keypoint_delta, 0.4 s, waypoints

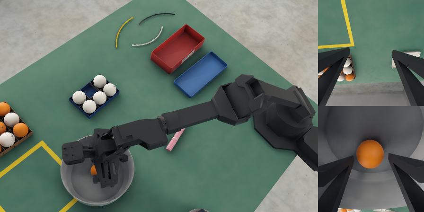R -24 931 307, -27 96 -7, 20 -2 -98, 54. L -330 799 168, -2 100 3, -77 0 -63, 66. Camera 1764, 14 86 48, 99 -16 0

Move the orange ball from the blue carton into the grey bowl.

R503495501506502502506502502 L500500500
